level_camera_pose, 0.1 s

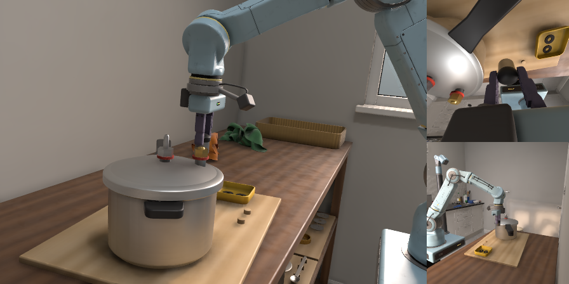R -14 153 739, -1 100 1, 33 0 94, 30. Camera 335, 2 21 98, 100 -8 0
R497538435499600501533500594030

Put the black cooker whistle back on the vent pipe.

R493529426499600501533500595000
